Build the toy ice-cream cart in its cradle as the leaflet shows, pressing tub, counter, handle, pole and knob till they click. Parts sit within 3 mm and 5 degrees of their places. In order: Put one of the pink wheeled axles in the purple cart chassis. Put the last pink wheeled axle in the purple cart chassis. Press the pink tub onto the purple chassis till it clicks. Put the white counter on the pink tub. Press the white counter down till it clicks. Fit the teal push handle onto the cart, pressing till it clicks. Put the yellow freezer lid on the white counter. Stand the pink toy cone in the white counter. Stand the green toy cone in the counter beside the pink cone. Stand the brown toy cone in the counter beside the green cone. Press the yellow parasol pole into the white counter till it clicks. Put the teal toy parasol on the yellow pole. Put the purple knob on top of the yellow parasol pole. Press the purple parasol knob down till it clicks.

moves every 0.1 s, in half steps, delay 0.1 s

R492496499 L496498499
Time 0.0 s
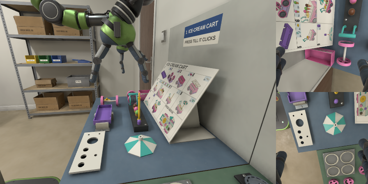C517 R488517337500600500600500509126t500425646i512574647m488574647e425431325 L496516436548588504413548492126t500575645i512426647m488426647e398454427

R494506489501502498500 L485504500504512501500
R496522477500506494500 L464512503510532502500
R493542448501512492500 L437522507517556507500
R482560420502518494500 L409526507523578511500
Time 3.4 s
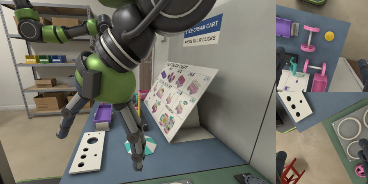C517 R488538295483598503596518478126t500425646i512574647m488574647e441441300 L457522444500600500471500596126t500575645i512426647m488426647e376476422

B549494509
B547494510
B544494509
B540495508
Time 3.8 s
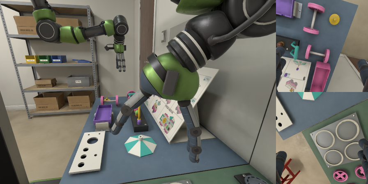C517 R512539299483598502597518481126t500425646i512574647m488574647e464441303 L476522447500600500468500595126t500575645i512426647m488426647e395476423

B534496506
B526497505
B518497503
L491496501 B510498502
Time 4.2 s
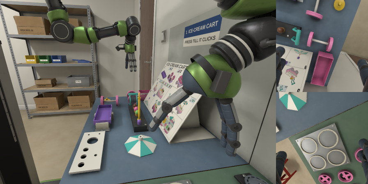C517 R529539302482598502597518483126t500425646i512574647m488574647e481442305 L490522450500600500466500594126t500575645i512426647m488426647e409476424

hold
hold
hold
hold
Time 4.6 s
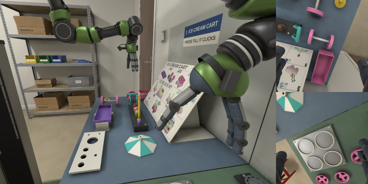C517 R531539303483598502597518483126t500425646i512574647m488574647e483442306 L491522450500600500466500594126t500575645i512426647m488426647e411476424

hold
hold
hold
hold
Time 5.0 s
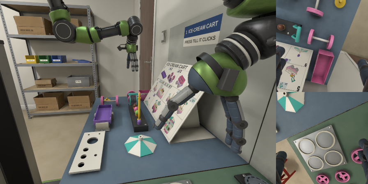C517 R531539303483598502597518483126t500425646i512574647m488574647e484441306 L491522450500600500466500594126t500575645i512426647m488426647e412476424

hold
L496500500
R493506502e504506500 L497510501e506510500
R495522502e504522500 L499526502e506526500
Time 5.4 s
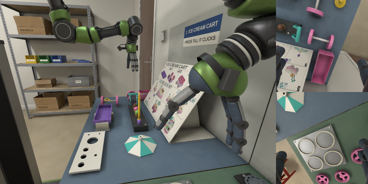C517 R531539303483598502597517483126t500425646i512574647m488574647e484441306 L491522450500600500466500594126t500575645i512426647m488426647e411476424

R497540501e511528500 L500542500e504540500
R497548501e511536500 L500548500e504548500
R496544500e500550500 L498544499e504548500
R496528500e496542500 L497530501e504534501
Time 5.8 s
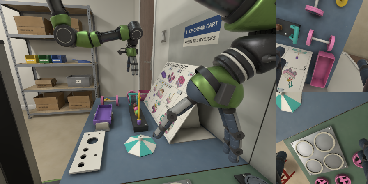C517 R531545303483598502597518483126t500425646i512574647m488574647e485446306 L491529450500600500466500594126t500575645i512426647m488426647e412482424

Re497522501
hold
hold
hold
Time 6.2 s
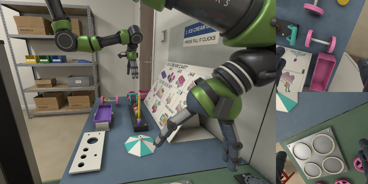C517 R531549303483598502597518483126t500425646i512574647m488574647e484452306 L491533450500600500466500594126t500575645i512426647m488426647e412487424

hold
hold
L497526501500506500500t500495500i500505500m500505500
L497554501500514500500
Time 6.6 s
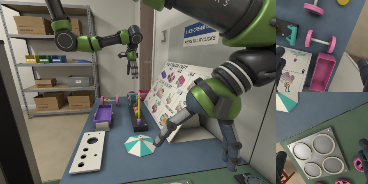C517 R531549303483598502597518483126t500425646i512574647m488574647e484452306 L491533450500600500466500594126t500575645i512426647m488426647e412487424

L497584501498522499500t500497500i500501500m500501500
L497594501498526499500t500490503i500507502m500507502
L498582499498522499500t500499500i500501500m500501500
L499560497501514498500t500491502i500507502m500507502
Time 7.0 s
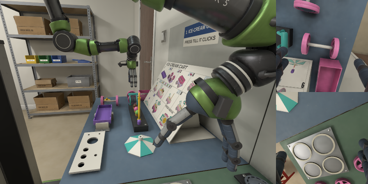C517 R531549303483598502597517483126t500425646i512574647m488574647e484452306 L491548450499600499479500598117t500567647i512433648m488433648e409487424

L500536496t500485502i500512502m500512502
L497522497501504498500t500504499i500498499m500498499
hold
Lt500511497
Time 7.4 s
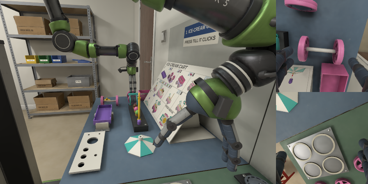C517 R531549303483598502597518483126t500425646i512574647m488574647e484452306 L492555450500600500484500599108t500562648i512437648m488437648e409487423

hold
hold
L503518499
L506536496
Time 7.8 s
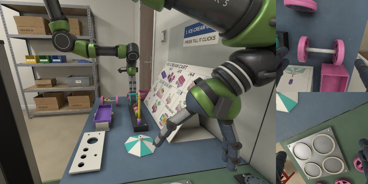C517 R531549303483598502597518483126t500425646i512574647m488574647e484452306 L491555450500600500484500599120t500569646i512432647m488432647e409487423

L504554495
L501558498
L500552500
L497538501
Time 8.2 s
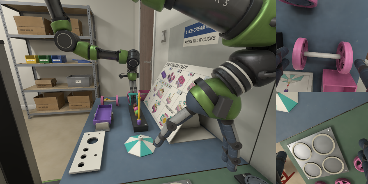C517 R531549303483598502597518483126t500425646i512574647m488574647e484452306 L492565449500600500484500599120t500569646i512432647m488432647e411487424

L497524501
L497514501
hold
hold
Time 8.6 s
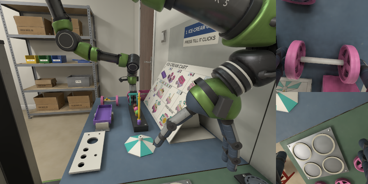C517 R531549303483598502597517483126t500425646i512574647m488574647e484452306 L492569449500600500484500599120t500569646i512432647m488432647e413486424

hold
Lt500496500i500504500m500504500
Lt500488500i500511500m500511500
L498500499t500488500i500511500m500511500
Lt500495500i500502500m500502500
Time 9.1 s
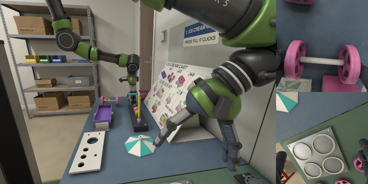C517 R531549303483598502597518483126t500425646i512574647m488574647e484452306 L492569449500600500484500599106t500562646i512439647m488439647e413486424

Lt500496501i500502501m500502501
Lt500489502i500508502m500508502
Lt500483502i500514502m500515502
hold
L497496501t500483501i500515501m500515501
L496480505502502501500
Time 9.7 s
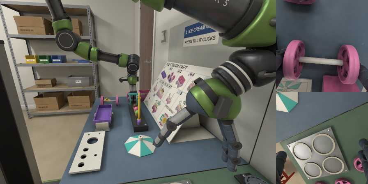C517 R531549303483598502597517483126t500425646i512574647m488574647e484452306 L492569449500600500484500599102t500559646i512440647m488440647e413486424

L492462510502506501500
L480448518500518500500
L467444523500532500500
L460442514500544500500
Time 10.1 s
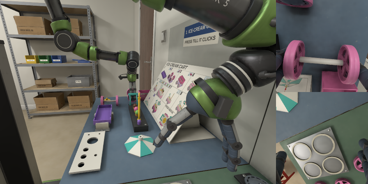C517 R531549303483598502597518483126t500425646i512574647m488574647e484452306 L491564450500600500488500599102t500559646i512440647m488440647e410487424

L458440496500548500500
L458440470498552499500
L455444446498558499500
L446452418500568500500
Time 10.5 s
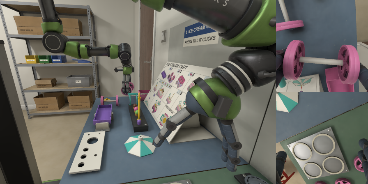C517 R531549303483598502597518483126t500425646i512574647m488574647e484452306 L484553450500600500517500598102t500559646i512440647m488440647e396489422

L436466395500578500500
L429486381500586500500
L426502376500590500500
L433512377500586500500
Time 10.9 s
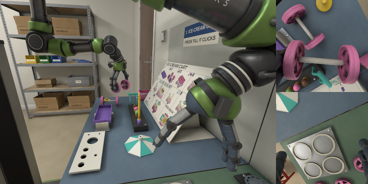C517 R531549303483598502597518483126t500425646i512574647m488574647e484452306 L474547433500600500560500580102t500559646i512440647m488440647e377488422

L442516380498578499500
L452520388497570501500
L460524400497562501500
L469528425497546501500
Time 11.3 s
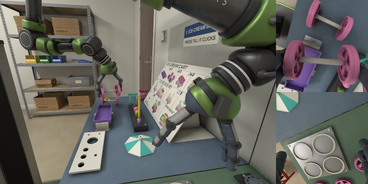C517 R530549303483598502597517483126t500425646i512574647m488574647e484452306 L463549411500600501592499540102t500559646i512440647m488440647e365485430

L478528453497530501500
L487526478497516501500
L493518491498508499500
hold
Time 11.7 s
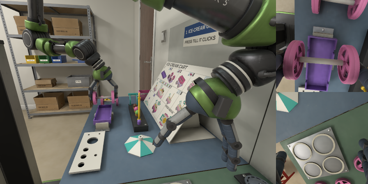C517 R531549303483598502597517483126t500425646i512574647m488574647e484452306 L459554401500600501598500518102t500559646i512440647m488440647e364485434

hold
L498500499498500499500
hold
hold
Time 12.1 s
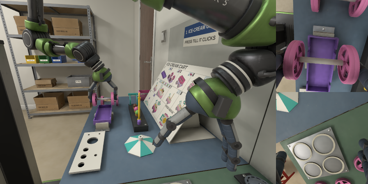C517 R530549303483598502597517483126t500425646i512574647m488574647e484452306 L458555401500600501599500517102t500559646i512440647m488440647e364484434

L499512502
L500526504
L500538504
L499542502
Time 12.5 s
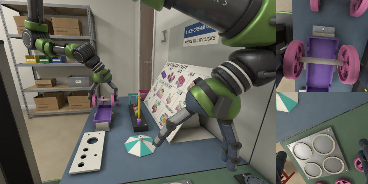C517 R530549303483598502597517483126t500425646i512574647m488574647e484452306 L459557401500600500599500517102t500559646i512440647m488440647e364485434

L499542502
L497540501
L498534499
L498526499
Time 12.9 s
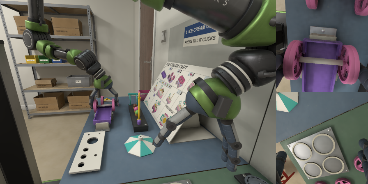C517 R531549303483598502597517483126t500425646i512574647m488574647e484452306 L459565401500600500599500517102t500559646i512440647m488440647e366485433

L500514500
L497506501
hold
hold
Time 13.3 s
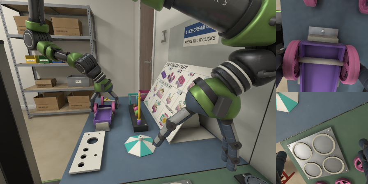C517 R530549303483598502597517483126t500425646i512574647m488574647e484452306 L459568401500600500599500517102t500559646i512440647m488440647e367485432

L500498500
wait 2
L497500501
Lt500485501i500513501m500513501
Lt500493501i500506501m500506501
Lt500501500i500499500m500499500
Lt500502500i500498500m500498500
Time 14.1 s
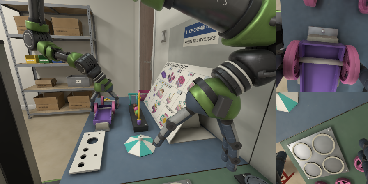C517 R530549303483598502597517483126t500425646i512574647m488574647e484452306 L459568401500600500599500517104t500560645i512440647m488439647e367485432

Lt500502500i500497500m500497500
Lt500503500i500496500m500496500
Lt500508500i500494500m500493500
Lm500495500
hold
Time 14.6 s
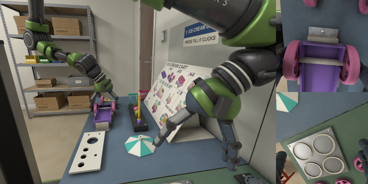C517 R531549303483598502597517483126t500425646i512574647m488574647e484452306 L459568401500600500599500517114t500565645i512434647m488434647e367485432

Li500499500
L498498499
L498484499
L497464501
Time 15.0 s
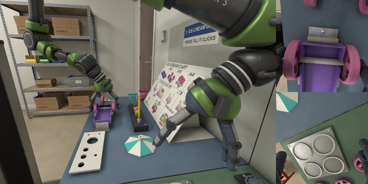C517 R530549303483598502597517483126t500425646i512574647m488574647e484452306 L459568401500600500599500517121t500570645i512432647m488431647e367485432

L497440501
L499424504502500501500
L498428521504500501500
L498446544510500502500
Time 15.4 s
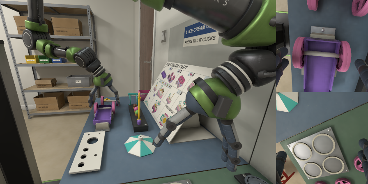C517 R530549303483598502597518483126t500425646i512574647m488574647e484452306 L459559401500600500599500517121t500570645i512431647m488431647e365485433

L496466576516502502500
L498480603522502504500
L497490611523502503500
L497496604521502502500
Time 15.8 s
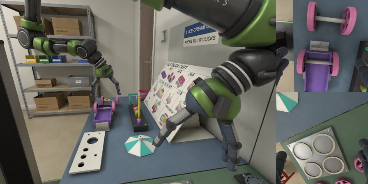C517 R530549303483598502597518483126t500425646i512574647m488574647e484452306 L459552413498600509599500516121t500570645i512431647m488431647e360484431

L496504580516502502500
L498512555512502503500
L497516529
L499514513504500500500
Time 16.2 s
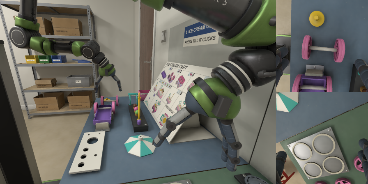C517 R530549303483598502597517483126t500425646i512574647m488574647e484452306 L459552429497598519599500515121t500570645i512431647m488431647e358483425

L499510504
hold
hold
hold
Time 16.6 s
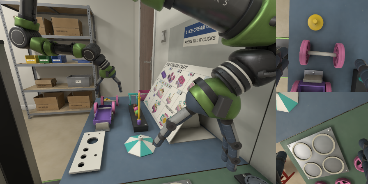C517 R531549303483598502597517483126t500425646i512574647m488574647e484452306 L459554431497598521599500515121t500570645i512431647m488431647e358483425

L497518501
L499538502500502500500
L499558502
L500562500
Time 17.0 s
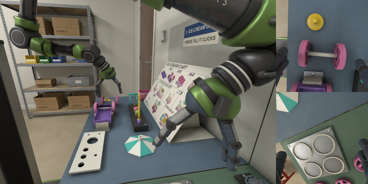C517 R530549303483598502597517483126t500425646i512574647m488574647e484452306 L459557431497598521599500514121t500570645i512431647m488431647e359484425

L498554499
L498540499
L498526499
L498516499
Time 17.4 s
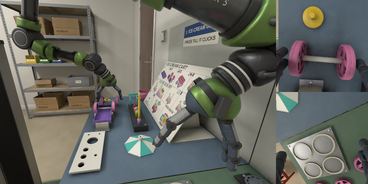C517 R531549303483598502597517483126t500425646i512574647m488574647e484452306 L459567431497598521599500514121t500570645i512432647m488431647e362484424

L497508501
L497502501
hold
hold
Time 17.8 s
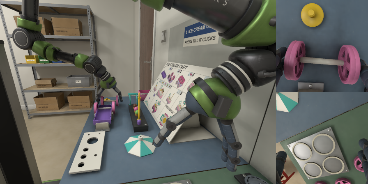C517 R530549303483598502597517483126t500425646i512574647m488574647e484452306 L459569431497598521599500514121t500570645i512431647m488431647e362485424

Lt500491500i500508500m500508500
Lt500488500i500512500m500512500
Lt500488500i500511500m500511500
Lt500498500i500501500m500501500
Lt500493502i500504501m500504501
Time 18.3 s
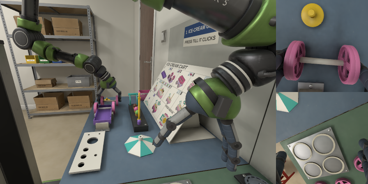C517 R530549303483598502597517483126t500425646i512574647m488574647e484452306 L459569431497598521599500514104t500561645i512440646m488440646e362485424

Lt500486502i500510502m500510502
Lt500483502i500513502m500514502
Lt500482501i500515501m500516501
L498488499t500482501i500515501
L499470497
L500448478498498499500
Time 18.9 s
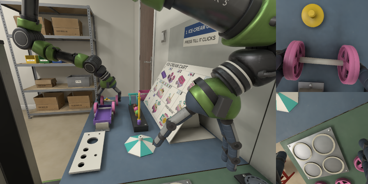C517 R531549303483598502597517483126t500425646i512574647m488574647e484452306 L459568431497598521599500514102t500559646i512441647m488440647e362485424

L500432451494498498500
L502422423490498498500
L505418405488498497500
L507428391486496499500
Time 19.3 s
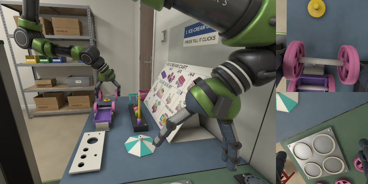C517 R530549303483598502597517483126t500425646i512574647m488574647e484452306 L459556421498598517599500515102t500559646i512441647m488440646e360484428

L507446380486496499500
L509470370484498498500
L509496364484498498500
L509516368484500498500
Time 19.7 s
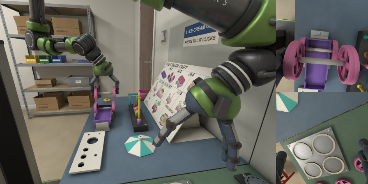C517 R530549303483598502597517483126t500425646i512574647m488574647e484452306 L461547399499600509599499517102t500559646i512441647m488440646e367485434

L506526382487500499500
L505528407489500500500
L503528439
L501524466
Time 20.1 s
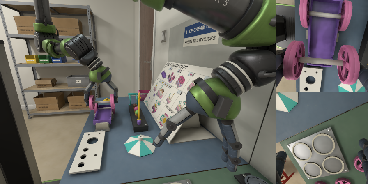C517 R531549303483598502597517483126t500425646i512574647m488574647e484452306 L462552379500600502599500517102t500559646i512441647m488440646e379488431

L500518485
L498512495
hold
L497502501498500499500
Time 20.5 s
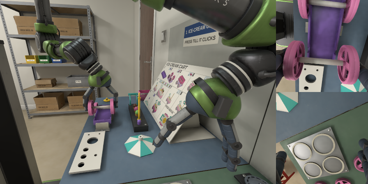C517 R531549303483598502597517483126t500425646i512574647m488574647e484452306 L463555375500600501599500517102t500559646i512441647m488440646e382488430

hold
hold
L499512502
L499526502
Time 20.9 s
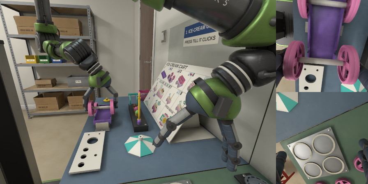C517 R531549303483598502597518483126t500425646i512574647m488574647e484452306 L463555375500600500599500517102t500559646i512441647m488440646e381488430

L500536500
L500540500
L499542502
L497540501
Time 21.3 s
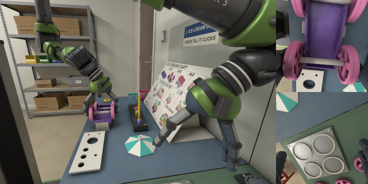C517 R531549303483598502597517483126t500425646i512574647m488574647e484452306 L463562375500600500599500517102t500559646i512441647m488440646e382488429

L497532501
L497524501
L497514501
hold
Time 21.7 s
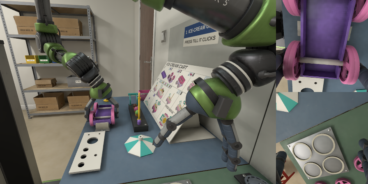C517 R531549303483598502597517483126t500425646i512574647m488574647e484452306 L463568376500600500599500517102t500559646i512441647m488440646e383489428

hold
Lt500487501i500511501m500512502
Lt500496501i500504501m500504501
Lt500501500i500499500m500499500
Lt500502500i500498500m500498500
Lt500503500i500497500m500497500
Lt500504500i500496500m500496500
Lt500506500i500495500m500496500
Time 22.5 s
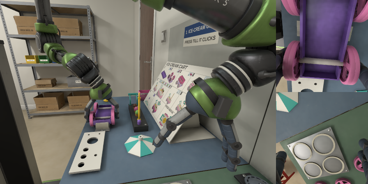C517 R531549303483598502597518483126t500425646i512574647m488574647e484452306 L463569375500600500599500517107t500562645i512438647m488437646e383489428

hold
hold
hold
L499496502
L500476500
